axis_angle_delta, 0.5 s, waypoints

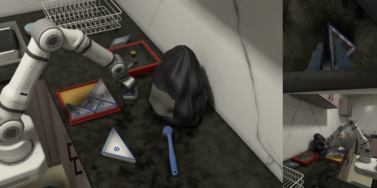R 650 102 34, 40 14 -91, 33 -95 0, 21. Base. Camera 74 -1092 1166, 36 66 -66, 89 -45 3

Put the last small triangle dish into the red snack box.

position: 0.0 0.0 0.0; gripper: 0.0
base: 0.0 0.0 0.0
